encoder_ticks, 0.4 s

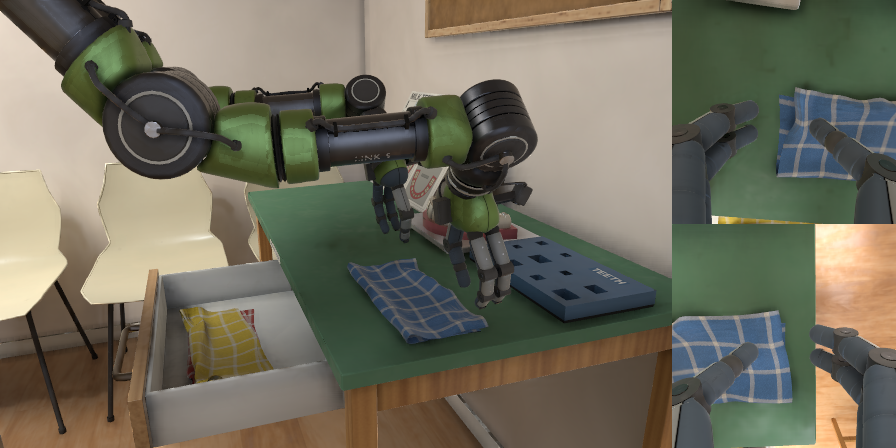R joints 12 33 60 41 -94 77, 683 -268 851, 14 0 -99, 2 -100 0, 44, tips 0 -31 146, 12 30 147, -12 30 147. L joints -15 34 59 38 -76 99, 682 3 850, 14 0 -99, 2 -100 0, 44, tips 0 31 146, 12 -30 147, -12 -30 147. Torso joints 642. Base. Camera 333 -838 1147, 26 92 -30, 96 -28 -4
2180,2427,2732,2510,975,2928,44,0,-31,146,12,30,147,-12,30,147,1883,2434,2717,2475,1184,3170,44,0,31,146,12,-30,147,-12,-30,147,642,0,0,2048

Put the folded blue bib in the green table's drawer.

2182,2411,2755,2516,957,2941,44,0,-31,146,12,29,146,-12,29,147,1879,2420,2739,2478,1171,3187,44,0,31,146,12,-29,147,-12,-29,146,642,0,0,2048
